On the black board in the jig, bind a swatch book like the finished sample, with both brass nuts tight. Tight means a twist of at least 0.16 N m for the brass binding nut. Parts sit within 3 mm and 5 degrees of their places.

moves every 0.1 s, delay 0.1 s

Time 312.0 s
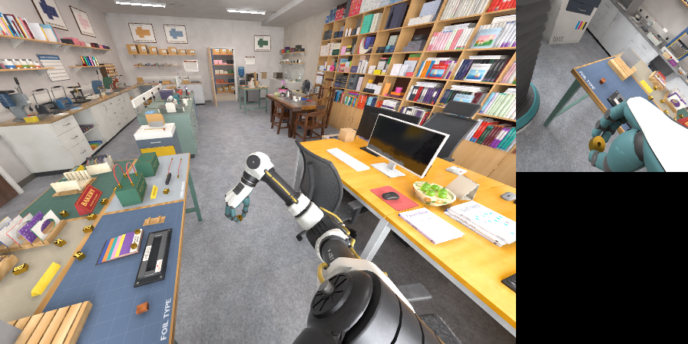C532 R482622367500600500419500442016t515528625i524558625m506560625r490543557l478542551e549603330 E454532

B503509497
B504514497
B504518496
B505522494
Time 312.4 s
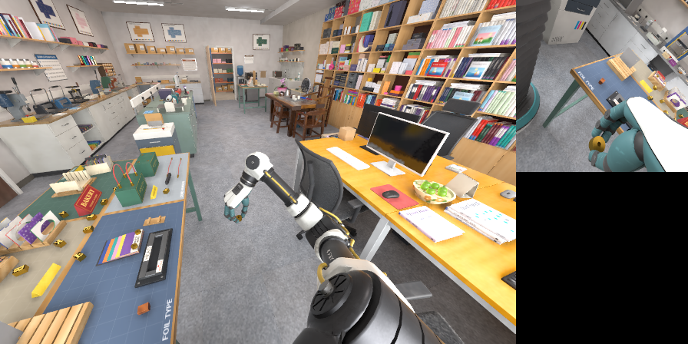C532 R481623365500600500419500442016t515528625i524558625m506560625r490543557l478542551e547603327 E454532

B507525493
B508528493
B509532492
B510535490
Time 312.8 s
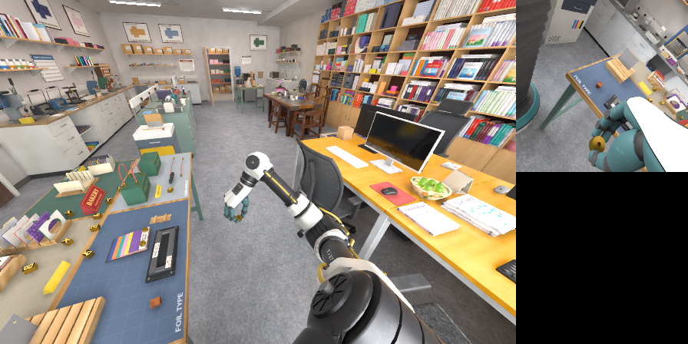C532 R481622366500600500419500442016t515528625i524558625m506560625r490543557l478542551e548603328 E454532

B511539489
B512542489
B513546488
B514549487
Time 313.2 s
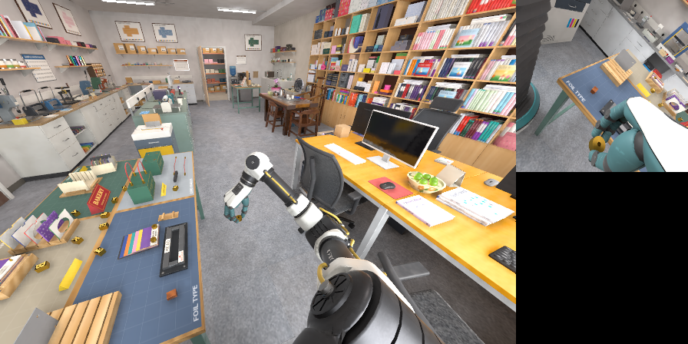C532 R481623366500600500419500442016t515528625i524558625m506560625r490543557l478542551e546603326 E454532

B514551487
B515554486
B516556485
B517559484
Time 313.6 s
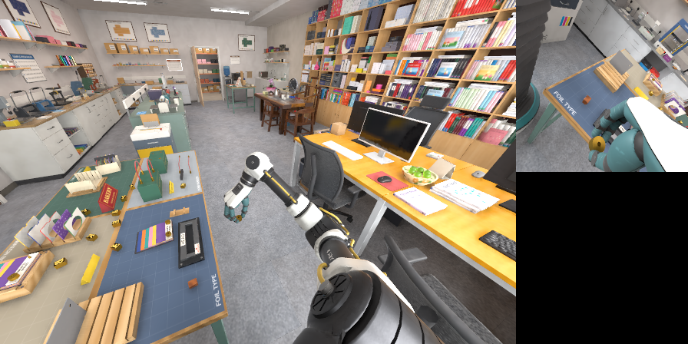C532 R481623366500600500419500442016t515528625i524558625m506560625r490543557l478542551e546603326 E454532

B518561483
Rt500510498i498495499 B518562483
B519565483
B519567483
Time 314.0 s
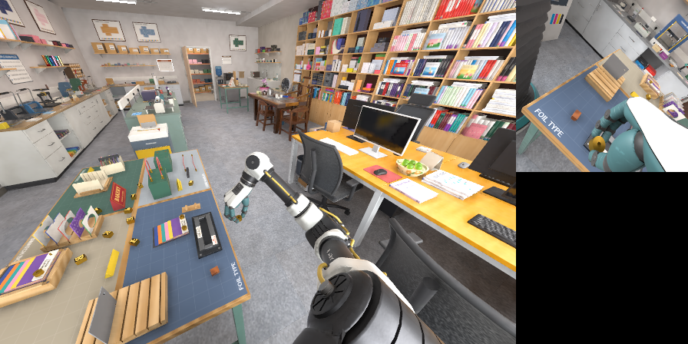C532 R481623366500600500419500442016t514528625i524558626m506560626r490543557l478542551e546603326 E454532

B519568482
B520570481
B521570481
B521571481
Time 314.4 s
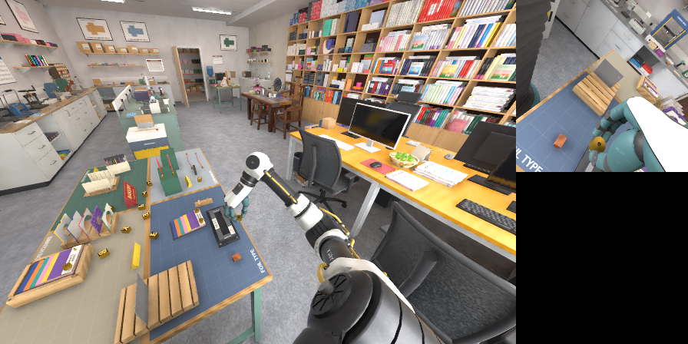C532 R481623366500600500419500442016t514528625i523558626m506560626r490543557l478542551e548603329 E454532

B520571481
B521572481
B521573480
B521572480
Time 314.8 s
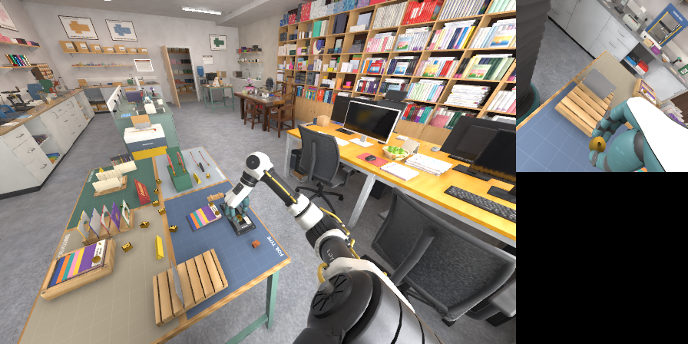C532 R481623366500600500419500442016t514528625i523558626m506560626r490543557l478542551e546603326 E454532

B521572481
B521572481
B520571481
B520570482
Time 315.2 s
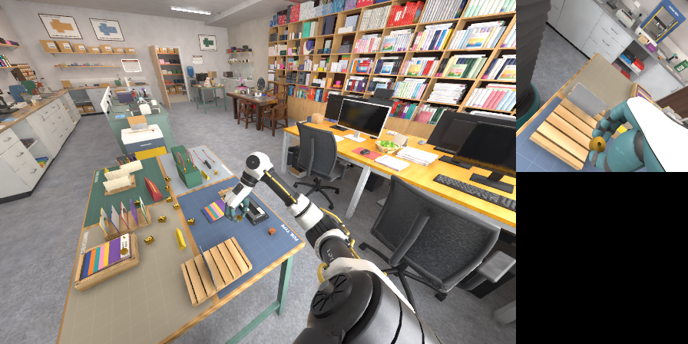C532 R481623366500600500419500442016t514528625i523558626m506560626r490543557l478542551e549603329 E454532

B520568482
B519567482
B519566482
B519565483
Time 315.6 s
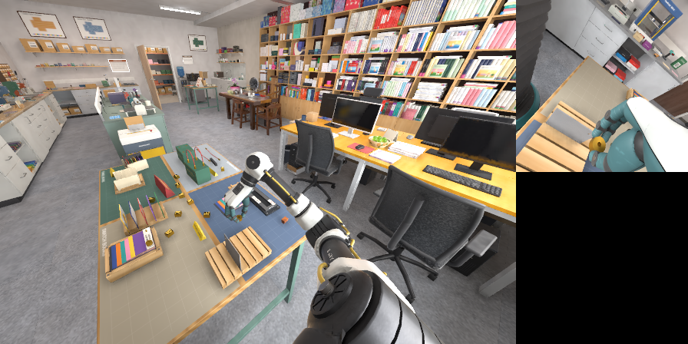C532 R482623366500600500419500442016t514528625i523558626m506560626r490543557l478542551e546603326 E454532

B518563483
B517561484
B516558484
B516555485
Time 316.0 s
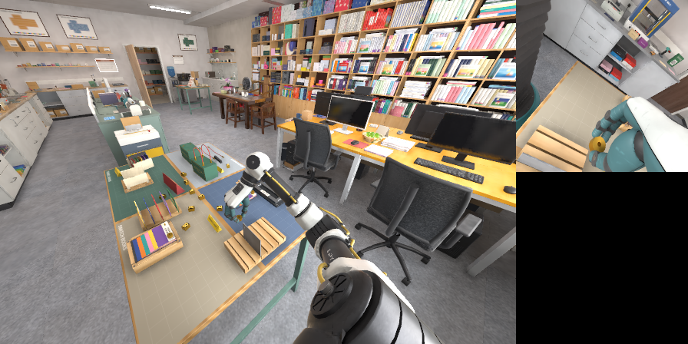C532 R482623366500600500419500442016t514528625i523558626m506560626r490543557l478542551e547603327 E454532

B515553486
B515551487
B513547487
B513545488
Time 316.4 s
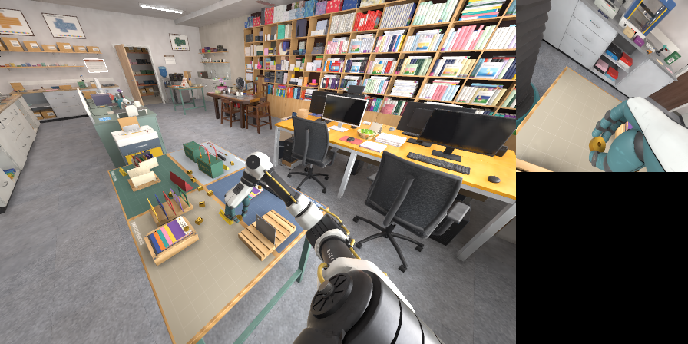C532 R482623366500600500419500442016t514528625i523558626m506560626r490543557l478542551e547603327 E454532

B512541489
B511538490
B509535491
B508531492
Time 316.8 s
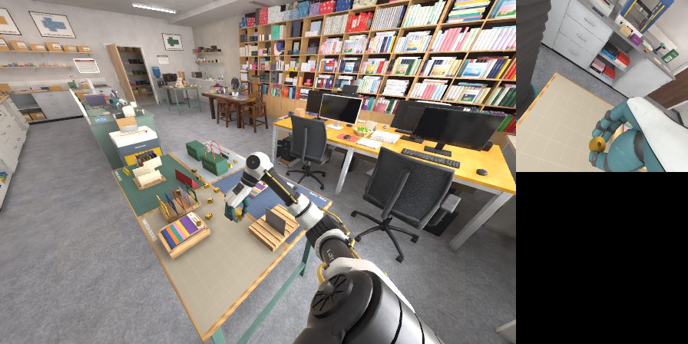C532 R482623366500600500419500442016t514528625i523558626m506560626r490543557l478542551e549603329 E454532

B508528492
B507524493
B505520495
B504516496
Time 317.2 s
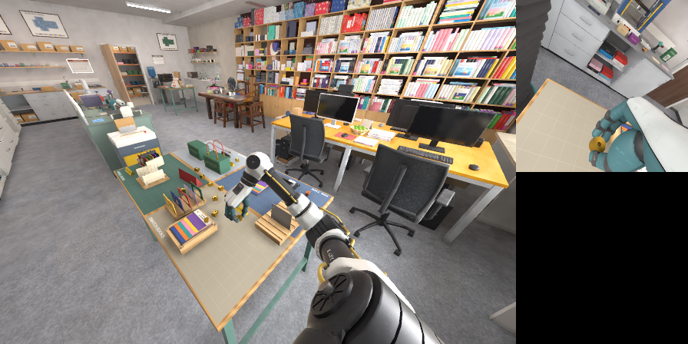C532 R482623366500600500419500442016t514528625i523558626m506560626r490543557l478542551e549603328 E454532

B504513497
B503509497
B501505498
B502503500
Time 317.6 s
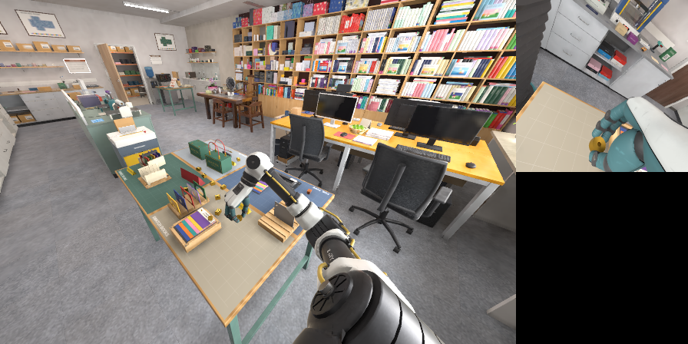C532 R482623366500600500419500442016t514528625i523558626m506560626r490543557l478542551e549603329 E454532

B509509501
B519519500
B529528499
B536536500
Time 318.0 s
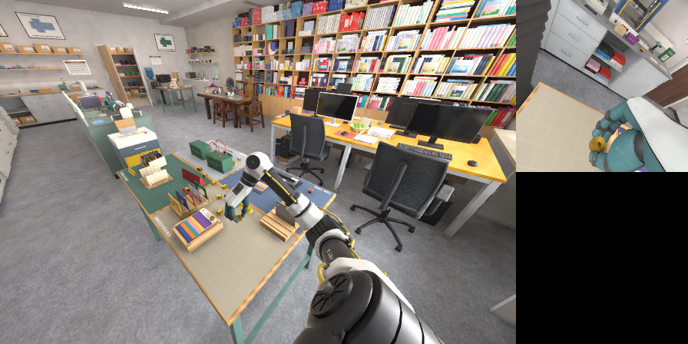C532 R480622366499600500419499442016t514528625i523558626m506560626r490543557l478542551e545603328 E454532

B541541500
B542542500
B539539500
B533533500
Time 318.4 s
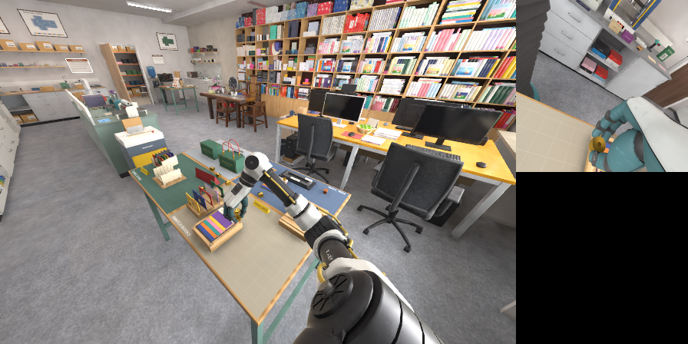C532 R481622366500600500419500442016t514528625i523558626m506560626r490543557l478542551e549603328 E454532

B526525500
B516516500
B507507500
B505501497
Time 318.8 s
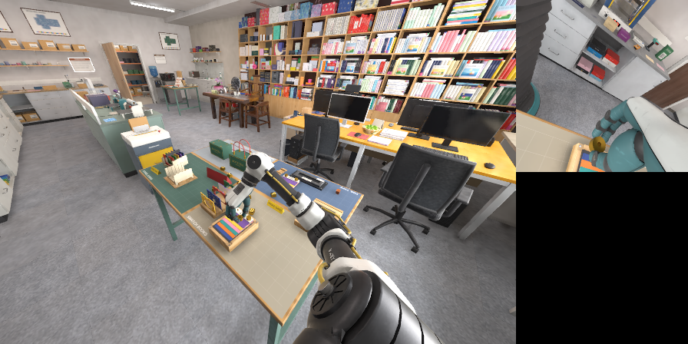C532 R483623366500600500419500442016t514528625i523558626m506560626r490543557l478542551e552602328 E454532

B511501492
B520502486
B528504481
B534505476
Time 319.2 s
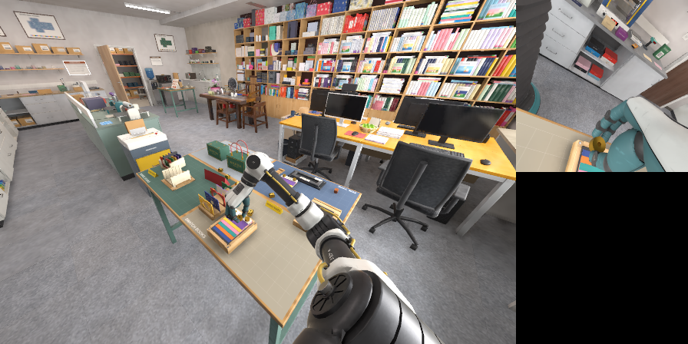C532 R481622367499600500419500442016t514528625i523558626m506560626r490543557l478542551e545603330 E454532

B539506473
B543506470
B545505469
B545505468
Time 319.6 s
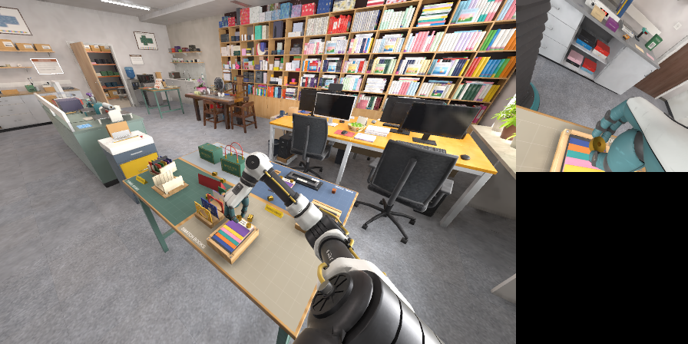C532 R482622366500600500419500442016t514528625i523558626m506560626r490543557l478542551e549603329 E454532

B544505469
B543505470
B540505472
B534505476
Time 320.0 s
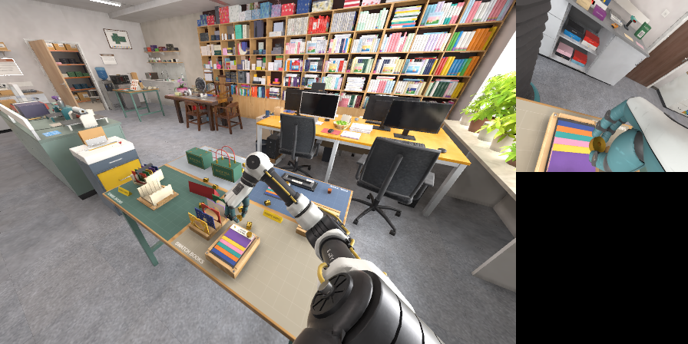C532 R482623366500600500419500442016t514528625i523558626m506560626r490543557l478542551e548603329 E454532

B528504480
B521503486
B513502491
hold
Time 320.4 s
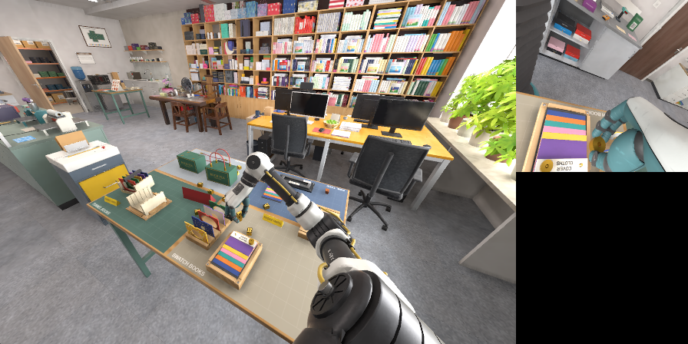C532 R482623366500600500419500442016t514528625i523558626m506560626r490543557l478542551e551602328 E454532

hold
hold
hold
hold
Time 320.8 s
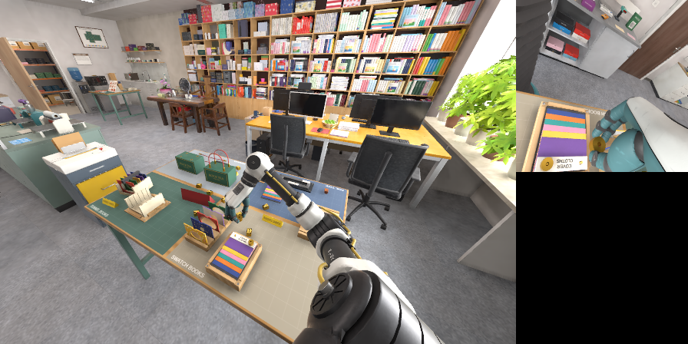C532 R482622366500600500419500442016t514528625i523558626m506560626r490543557l478542551e548603329 E454532

hold
hold
hold
hold
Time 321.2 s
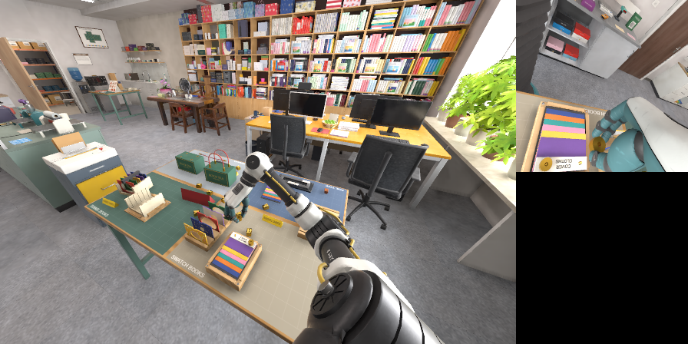C532 R482623366500600500419500442016t514528625i523558626m506560626r490543557l478542551e549603328 E454532

R497509501500502500500
R492521505500504500500
R488532508500505500500
R487536510501505500500
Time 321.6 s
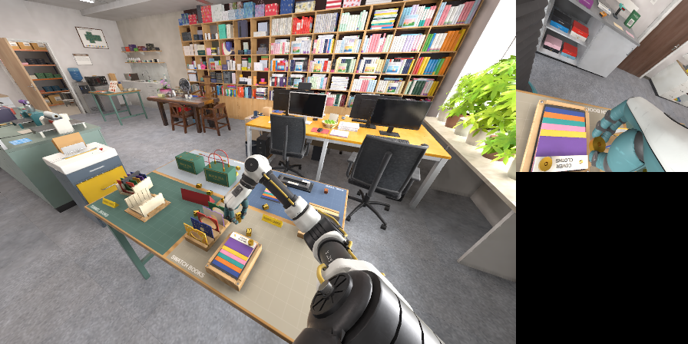C532 R480627367500600500417500444016t514528625i523558626m506560626r490543557l478542551e546605327 E454532

R487538510501506500500t501512497i499494498r500500499
R488536510501506500500t501513496i499493497m500495497
R489532509500505500500m500494497
R491525507501504500500
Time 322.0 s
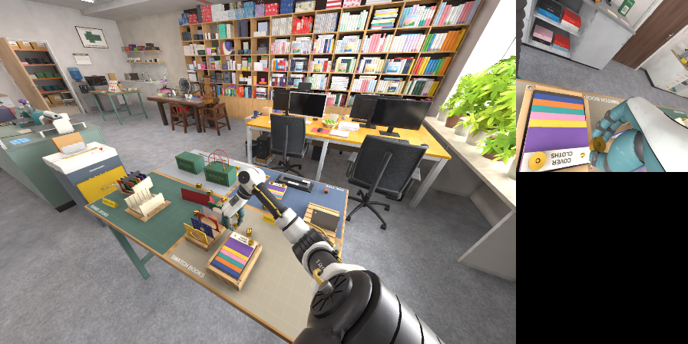C532 R475643372500600500413500451016t514529625i523558626m506560625r490543556l478542551e538613323 E454532

R494515503m500494498
hold
Rt502511497i499495498m500495498
Rt502509498m500496498
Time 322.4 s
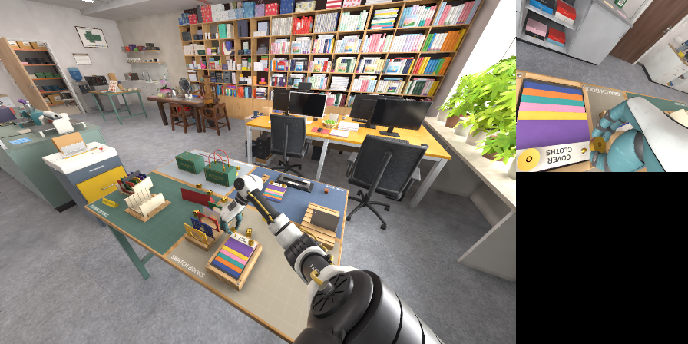C532 R473650374500600500411500454016t513529625i524558625m506560625r490543556l478542551e533615322 E454532

hold
R502501498500501500500
R506506497m500496499
R507509497
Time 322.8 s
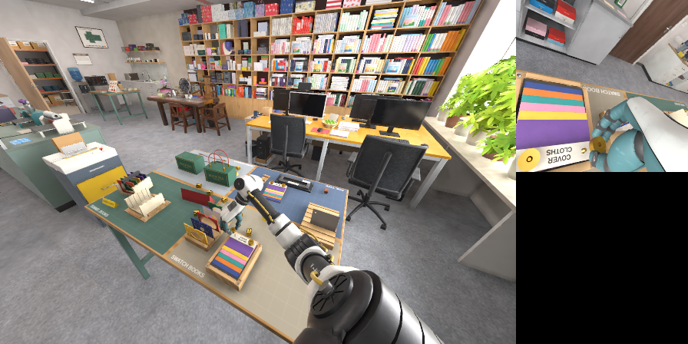C532 R473650374500600500411500454016t514528625i524558625m506560625r490543556l478542551e534615321 E454532

R505508498
R502506498
R500504498
R499503499
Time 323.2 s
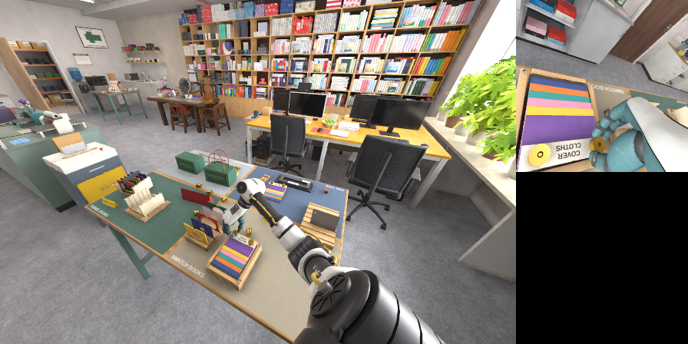C532 R475654373500600500411500454016t514528625i524558625m506560626r490543556l478542551e536616320 E454532

R500503499
R500502499
hold
hold
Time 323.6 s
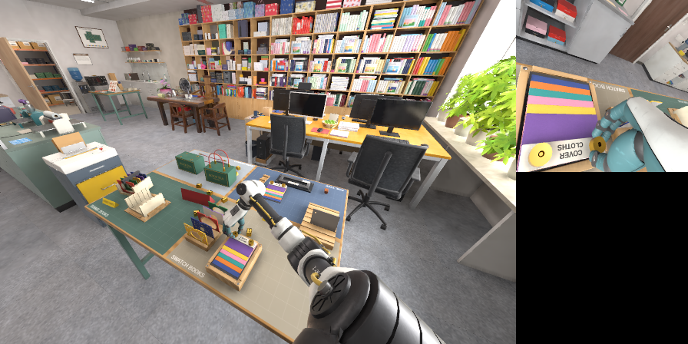C532 R475656374500600500411500454016t514528625i524558625m506561626r490543556l478542551e535617320 E454532

hold
R500499499500513500500
R500499499500528500500
R500499499500542500500
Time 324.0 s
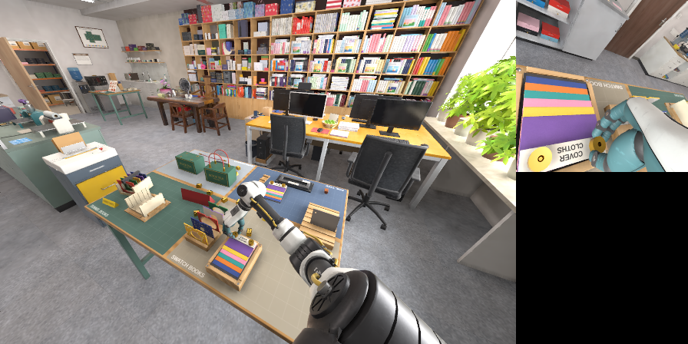C532 R475656374500600500404500471016t514528625i524558625m507561626r490543556l478542551e540618318 E454532

R500499499500549500500t502512497m500494497
R500499499500553500500t502513497i499494498m500493497
R500499499500553500500
R499499499500554500500t502512497m499492497
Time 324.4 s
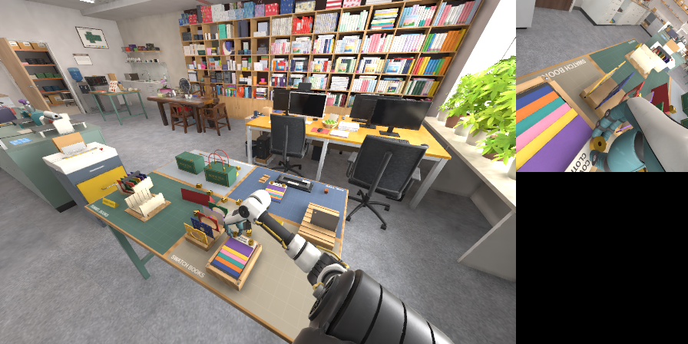C532 R475656374500600500405500531015t514529624i524558625m507561625r490543556l478542551e548621310 E454532

R500499499501554500500i498493498
R500498499501555500500
R500499500500555499500
R500499500500557499500
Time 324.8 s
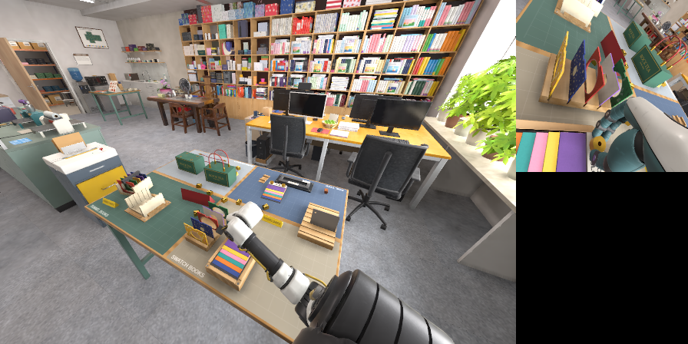C532 R475656374499600500452499588016t514529625i524558625m506561626r490543556l478542551e538632296 E454532

R501499499500559499500
R501499499500559499500
R501499499499559499500
R501498498499556499500t502510497i499494498m500494497
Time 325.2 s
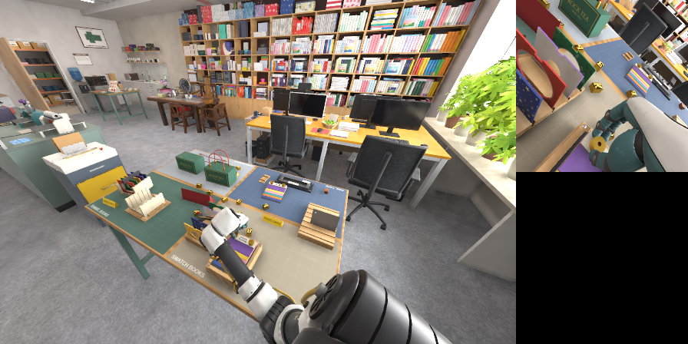C532 R475657375499600500540501592016t515529625i524558625m506561625r490543556l478542551e510633290 E454532

R500498498500548499500t501509498i499495498m500495498
R500498498500535499500
R500498498500518499500
Ri499496499
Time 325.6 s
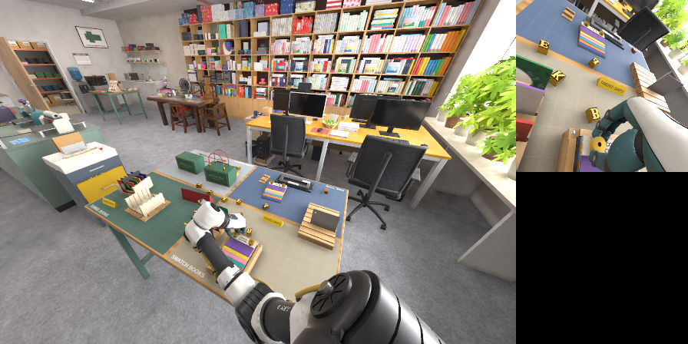C532 R476656375500600500579500562016t514528625i524558625m507561625r490543556l478542551e501629294 E454532

hold
hold
R500498498500491500500t501506499i499497499m500497499
R500499499500480500500t500501500i500499500m500499500
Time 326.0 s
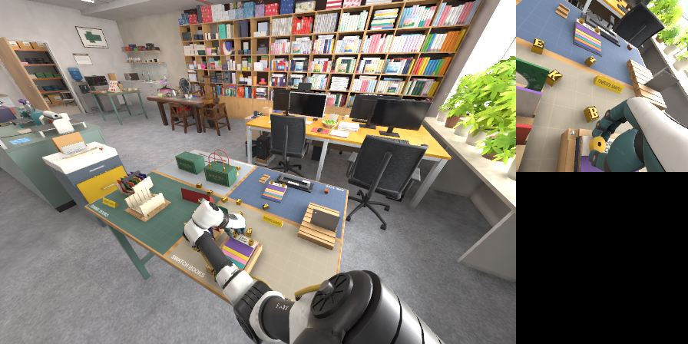C532 R475656375500600500579500561016t514529625i524558626m507561625r490543556l478542551e500628295 E454532

R500499499500466500500t500498500i500502500m500502500
R501499498500454500500t499496500i500504500m500504500
R501499498500449500500t499493499i500510499m500509499r500499501l500499501
R500498499501447501500t500493499i500512499m500509500r500497503l500500503
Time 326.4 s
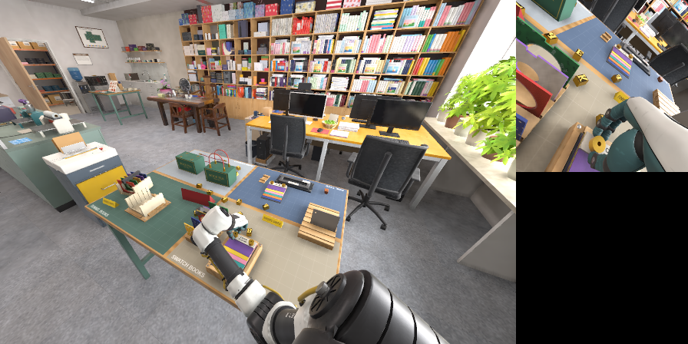C532 R476657375501600499530501595026t514524625i524564625m507565625r490542556l478541551e512634289 E454532

R500498499501447501500t500498500i500508500r500498506l500499503
R500498499500447501500l501498506
R499498499500448500500t500502500r500500503
R499498499500447501500i500499500m499500500r500500502l500500503
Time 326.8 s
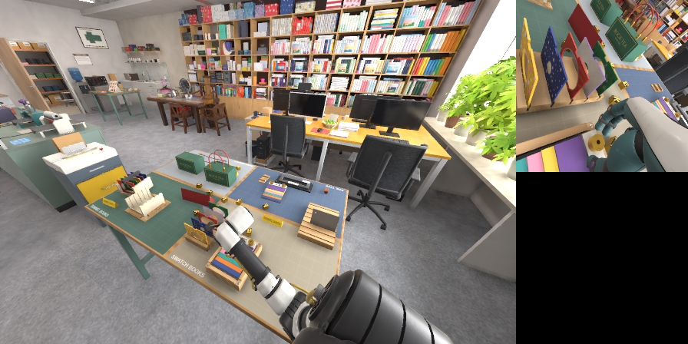C532 R475657375501600500458500591035t515521625i524572625m507571625r490540562l479539557e533634294 E454532

R499499498500447501500r500500502l500500502
R500499499500448501500r500500502
R500499499499448501500r500500502
R499498500499448500500r500500502
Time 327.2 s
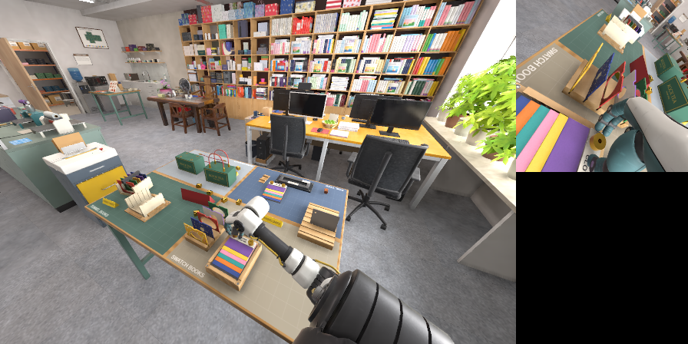C532 R475657374501600501412500547034t515522624i524571625m506571625r490540564l478539559e547627303 E454532

R499497500500448500500
R499497500500449501500
R499498499499455501500
R499498499499465501500
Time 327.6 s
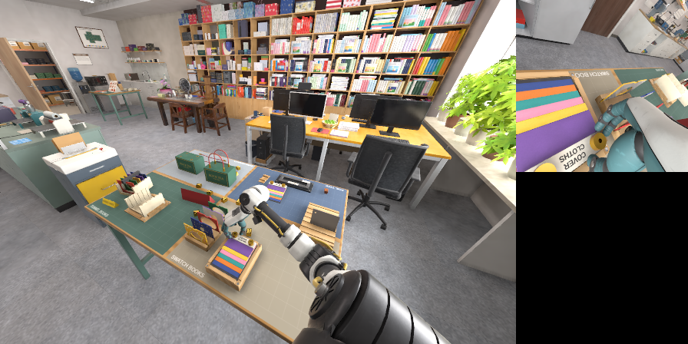C532 R475657374500600501403500477034t515522624i524571625m506571625r490540566l478539559e544619316 E454532

R500498499500480500500
R500497499500492500500
hold
hold
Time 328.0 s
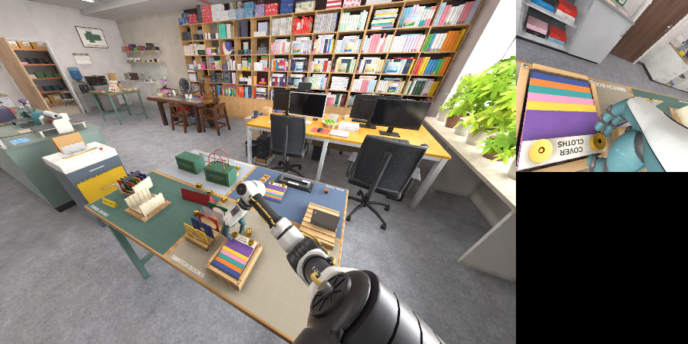C532 R475657374500600500411500454034t515522624i524571625m506571625r490540566l478539559e535616320 E454532

hold
hold
R500499499
R500500499
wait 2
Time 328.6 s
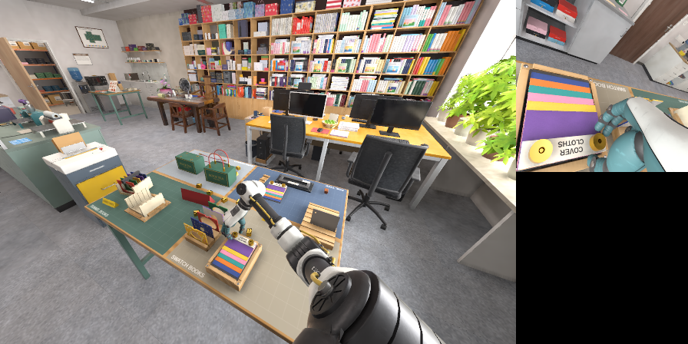C532 R475657374500600500411500454034t515522624i524571625m506571625r490540566l478539559e535616320 E454532

hold
Rt500505500i500495500m500495500
hold
Rt500505500i500495500m500495500
Rt500504500i500495500m500495500
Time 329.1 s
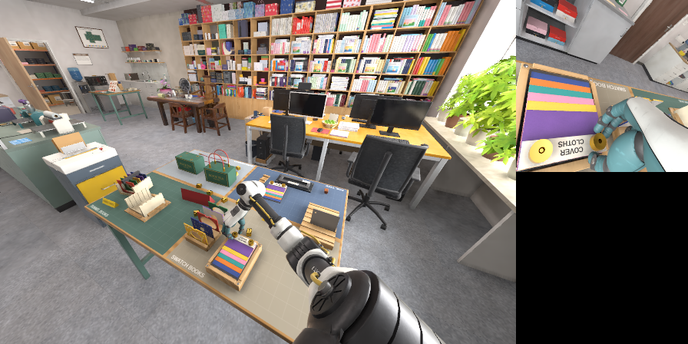C532 R475657374500600500411500454026t515526624i524567625m506567625r490540566l478539559e535616320 E454532

Rt500504500i500495500m500495500
Rt500504500i500499500m500495500
Rt500504500m500495500
Rt500501500i500498500m500499500
Rt501505499i499495499m500498499r500500499
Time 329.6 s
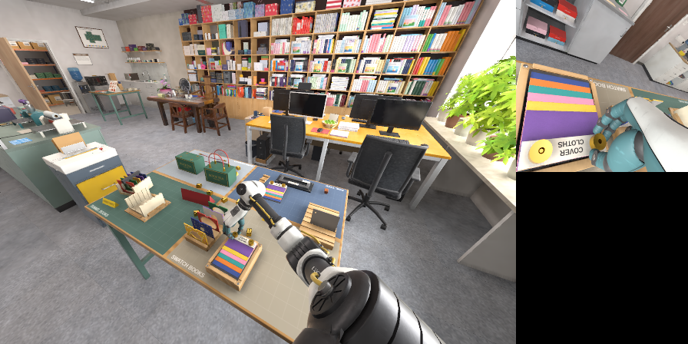C532 R475657374500600500411500454018t515530625i524564626m506562626r490540566l478539559e535616320 E454532

Rt501509497i499493498m500496498r500500497l501500497
R500499499500507500500t501508498i499494498
R500498499500521500500r500500497
R501498499500535499500r500500497l501500498
R501498498500545500500t502508498r500500497l500500498
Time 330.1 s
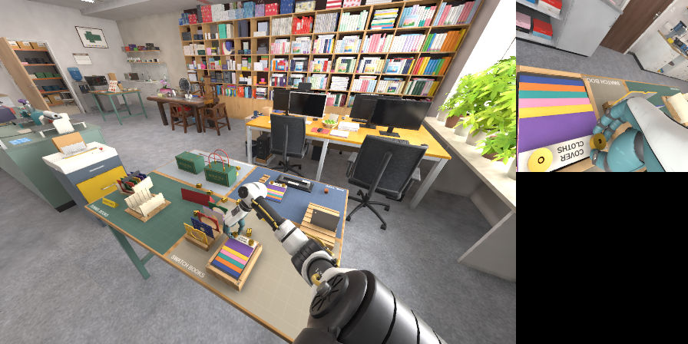C532 R475657374500600500402500479016t513531624i524563625m506561625r490540562l479539556e542618317 E454532

R500499498501551500500t503510497i499494498m500496498r500500497l500500498
R500499498501553500500m500495498r500500497l500500498
R499499498500554500500t504510497l500501498
R499498498500554500500r500501498l500501498
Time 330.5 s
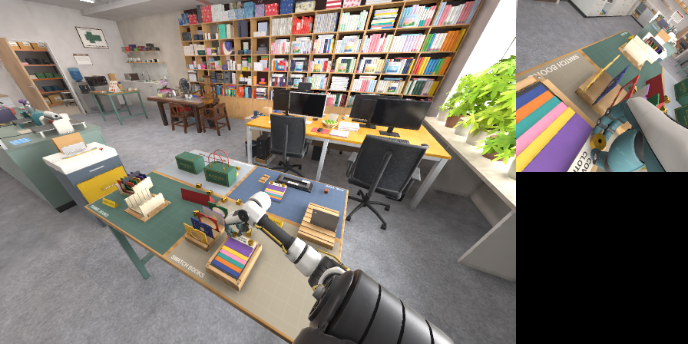C532 R475657374500600500408500540015t513532624i524563625m506561625r490540559l479539553e548623308 E454532

R499498498501555500500
R499498499501555500500
R498498499500556499500r499501499l500501499
R498499499500557499500
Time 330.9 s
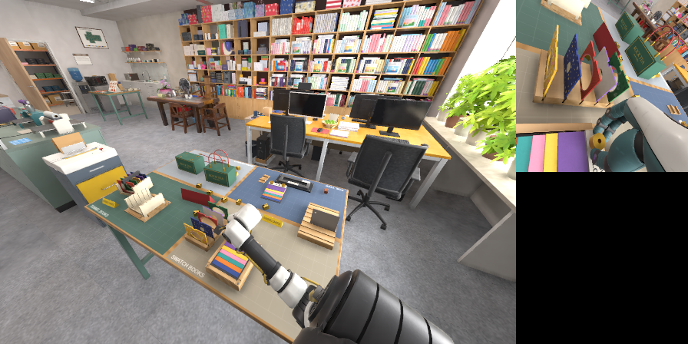C532 R475657374499600499470500595015t514531624i524563625m506560625r490541557l478541552e530634292 E454532

R498498499500559499500
R499498499500560499500t503511497r500502499
R499498499500559499500
R499498500500552499500
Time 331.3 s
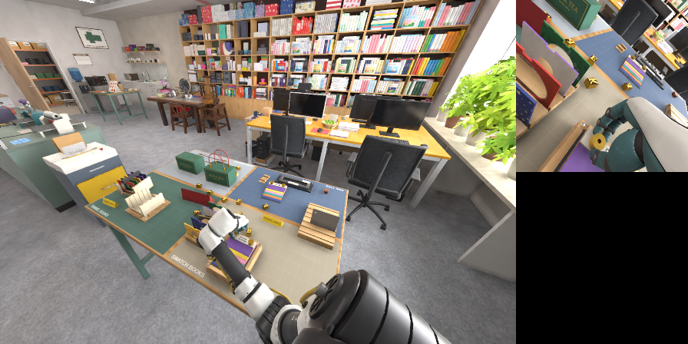C532 R476658374499600500540501592015t514531624i524562625m506560625r490542556l478541551e513634289 E454532

R499498500500542499500
R499498499500527499500
R499497499500512499500
hold
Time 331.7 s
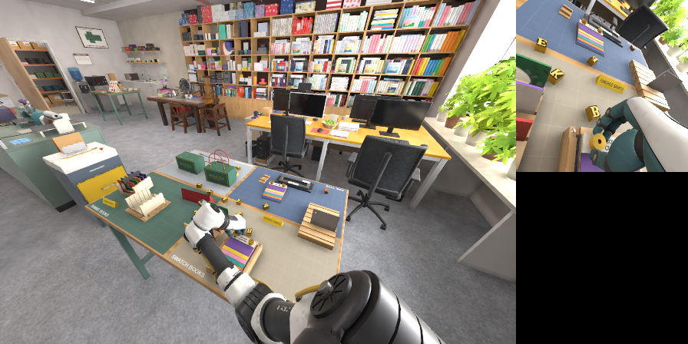C532 R476658374500600500579500561015t514531624i524562625m506560625r490543556l478541551e500629294 E454532

hold
hold
hold
R500498500500491500500t503507498i499497499m500498499
R500498500500480500500t500501500i500499500m500499500
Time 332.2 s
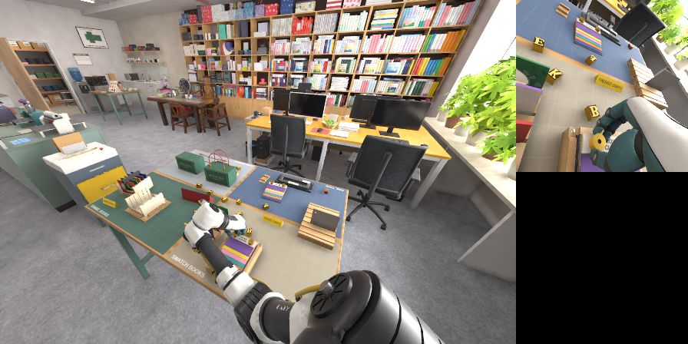C532 R475658374500600500579500561015t514531624i524562625m506560625r490543556l478541551e500629294 E454532

R500498499500465500500t500498500i500502500m500502500
R499498499500454500500t499497500i500504500m500504500
R500498499500449500500t500493500i500508500m500510500r500499501l500499501
R500498498500448500500t500493500m500511500r500499502l501498503
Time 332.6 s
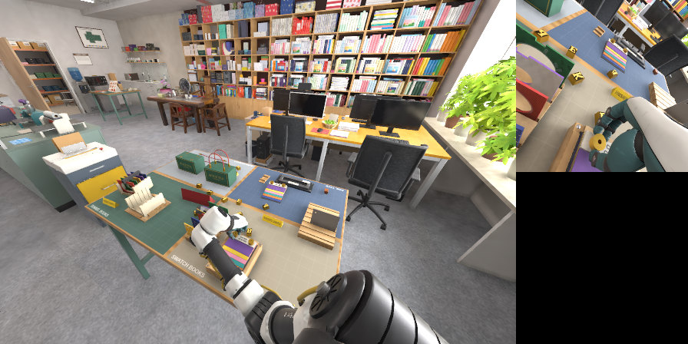C532 R475658375500600500538500592022t514527624i524565625m506563625r490543556l478541551e513634289 E454532

R500498498501448500500t501496500i500504500m500507500r500498506l501498505
R499498498501447500500m500502500r500499504
R499498499500447500500t500501500
R499498499499447500500t500501500r500500502l500500502
